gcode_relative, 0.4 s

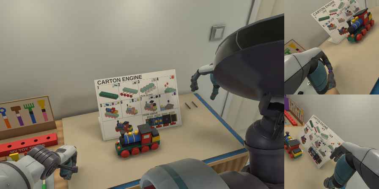R 656 -238 254, -2 6 -100, 92 39 0, 76, tips 22 10 153, 34 106 155, 9 106 155. L 585 393 36, 7 -3 -100, -93 35 -7, 1, tips 24 -41 133, 27 -70 135, 9 -54 84. Base. Camera -66 326 822, 78 -28 -56, -33 -94 2

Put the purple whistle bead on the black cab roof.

T1 G91 G1 X0.0 Y0.0 Z0.0 A0.0 B0.0 C0.0 S76.5
T2 G91 G1 X5.6 Y-32.9 Z68.3 A0.1 B-0.4 C-9.7 S0.4
T2 M100 (middle) 0.0 -0.1 -3.1
